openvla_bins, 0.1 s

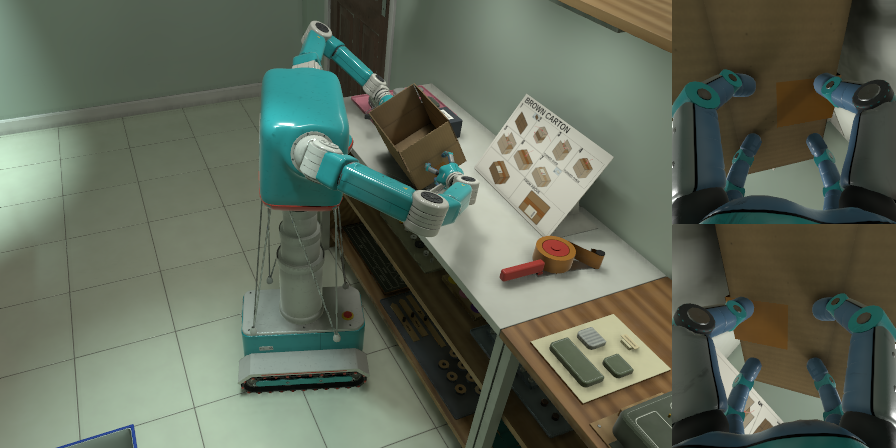R 334 -179 1886, -18 -39 90, 24 -91 -34, 67, tips 0 -40 123, 39 0 123, 0 40 123, -40 0 123. L 237 -363 2113, 43 74 -52, -37 67 64, 66, tips 0 40 123, 38 0 123, 0 -40 123, -39 0 123. Base. Camera 1112, 2 -79 -61

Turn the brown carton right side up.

126 134 131 122 121 140 148 128 128 128 128 128 128 128 128 128 128 128 128 127 132 132 125 120 140 148 128 128 128 128 128 128 128 128 128 128 128 128 128 128 128
